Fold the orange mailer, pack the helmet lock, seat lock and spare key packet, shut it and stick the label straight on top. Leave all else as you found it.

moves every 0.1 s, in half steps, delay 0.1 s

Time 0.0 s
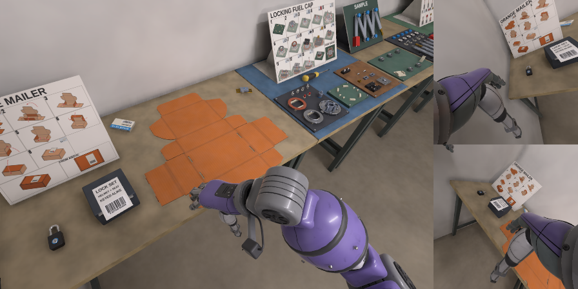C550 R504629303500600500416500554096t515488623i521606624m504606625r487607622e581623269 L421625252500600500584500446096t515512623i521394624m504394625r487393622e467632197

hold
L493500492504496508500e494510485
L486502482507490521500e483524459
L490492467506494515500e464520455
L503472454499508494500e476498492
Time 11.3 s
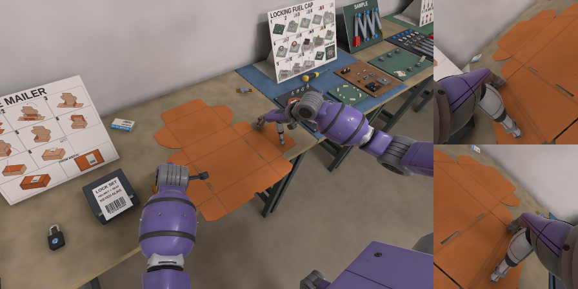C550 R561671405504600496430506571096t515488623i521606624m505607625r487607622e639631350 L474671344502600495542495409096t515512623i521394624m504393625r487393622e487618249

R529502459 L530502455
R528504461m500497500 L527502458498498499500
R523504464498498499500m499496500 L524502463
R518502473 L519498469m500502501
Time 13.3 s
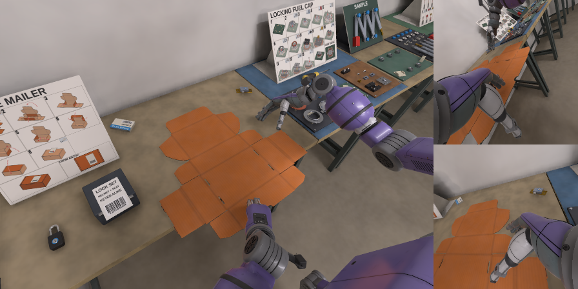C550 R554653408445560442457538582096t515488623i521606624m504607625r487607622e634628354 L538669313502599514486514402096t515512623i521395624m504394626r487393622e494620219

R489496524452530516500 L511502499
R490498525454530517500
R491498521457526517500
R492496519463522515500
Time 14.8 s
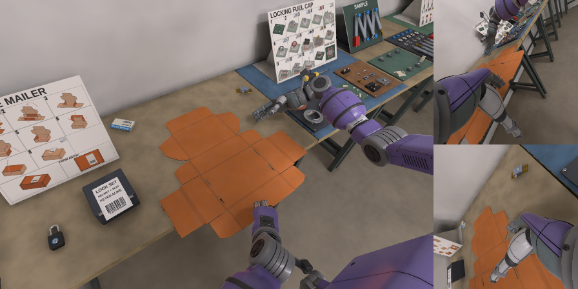C550 R550651415420519443469568566096t515488623i521606624m504607625r487607622e626626357 L541669313502599514484514402096t515512623i521395624m504394626r487393622e496621218

Li500502501
Lt517492502i501495498m500496499
Lt548461497i502480490m500485497r499492498
Lt559431480i504472483m500467488r498479491
Lt536412460i505470477m500467485r496474486
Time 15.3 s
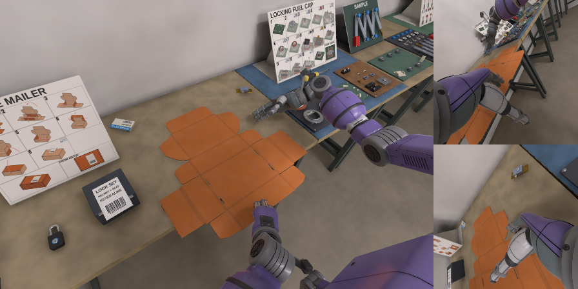C550 R550651415420519443469568566096t515488623i521606624m504607625r487607622e626626357 L541669313502599514484514402093t551490624i522382618m504383624r487388620e496621218

Lt494420455m500471481r496474481
Lt477450471m500485488
Li500497496m500492492r499491491
Lt490494497r499496495
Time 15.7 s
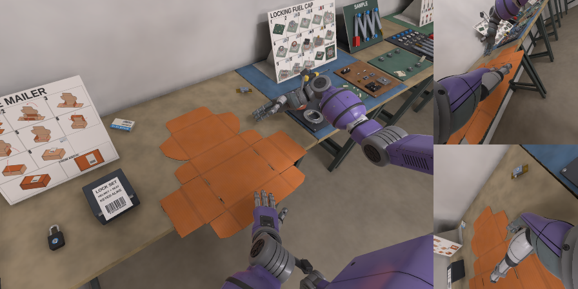C550 R550651415420519443469568566096t515488623i521606624m504607625r487607622e626626357 L541669313502599514484514402031t561399576i527358599m504349604r483358601e496621218

L500506500
L502530501r500499499
L504556505
L504558505
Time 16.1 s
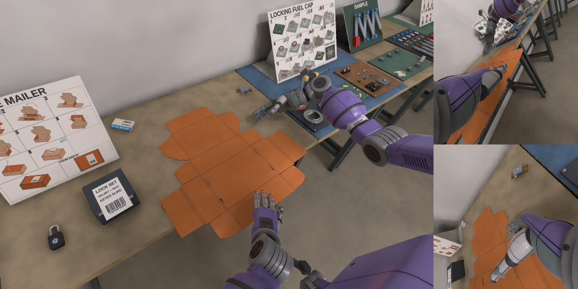C550 R550651415420519443469568566096t515488623i521606624m504607625r487607622e626626357 L541673313502599514484514402029t555396574i526357597m504347602r482355597e497622218

L503548502
L500534500
L500528500
L498528499m500501502
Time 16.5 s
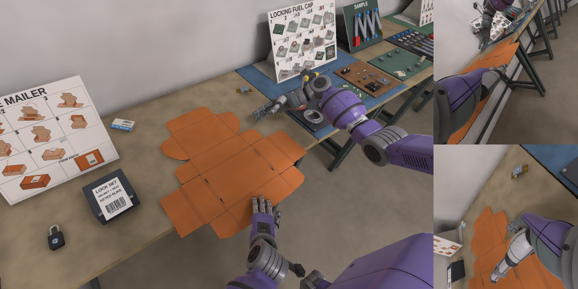C550 R550650415420519443469568566096t515488623i521606624m504607625r487607622e626626357 L541683314502599514484514402030t555396574i526357597m504346600r482355597e500626218

L500526500
L500518500
Lm501501501
hold
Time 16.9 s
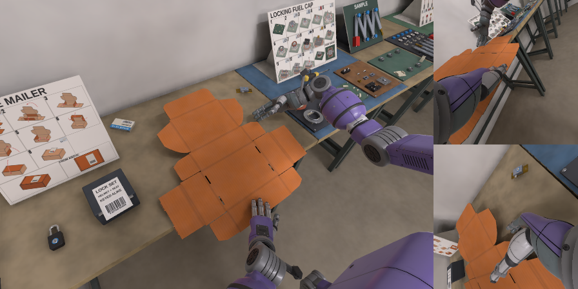C550 R550651415420519443469568566096t515488623i521606624m504607625r487607622e626626357 L541687314502599514484515402030t555396574i526357597m504346601r482355597e502627218

hold
R486512505483502502500 Lm500502502
R470524510465502506500
R457528507461500508500 Lm500502503
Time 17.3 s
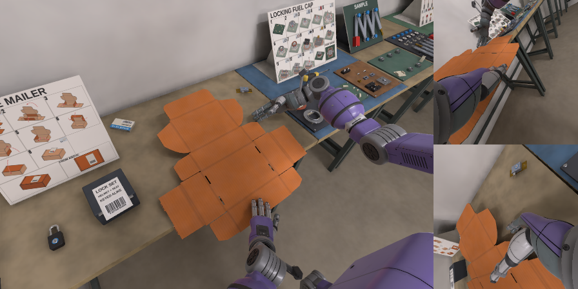C550 R548652415420514442469573561096t515488623i521606624m504607625r487607622e624625357 L541687314502599515484515402030t555396574i526357597m504346601r482355597e502627218

R443522491474500505500 Lm500502503
R430516473483500502500
R423512463 Lm500503503
R425508462 L500492500
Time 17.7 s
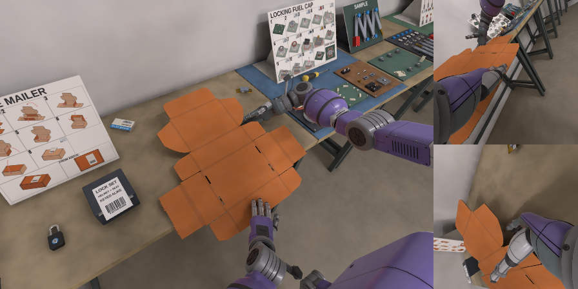C550 R535656412420500441466582546096t515488623i521606624m504607625r487607622e611616362 L541687314502599514484515402030t555396574i526357597m504346602r483355597e502627218

R453504476 L499464502m500502502
R482502491500502500500 L493438509m500501500
L468438544m500499498
L444452578m500498498e459486567
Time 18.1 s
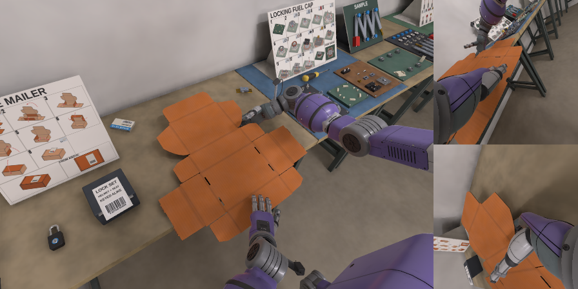C550 R527656408419500441466582546096t515488623i521606624m504607625r487607622e607618359 L540678315502599514484514402028t555396574i526357597m505349604r483355597e500625218

L430474597e463490580
L430492597e474494579
L441504583e485498565
L453514564e494500551
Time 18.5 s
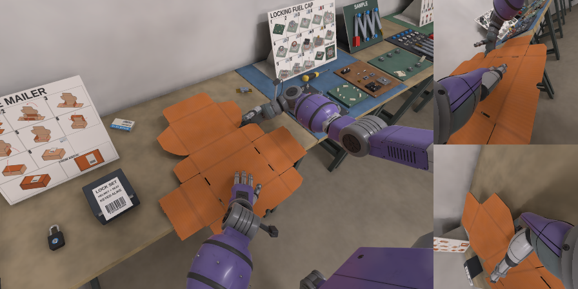C550 R527656408419500441466582546096t515488623i521606624m504607625r487607622e607619359 L526674335502599514484514402029t555396574i526357597m505347602r483355597e492623234

L475538536e505508526
L490554513
L500552497
L501546496m499502502
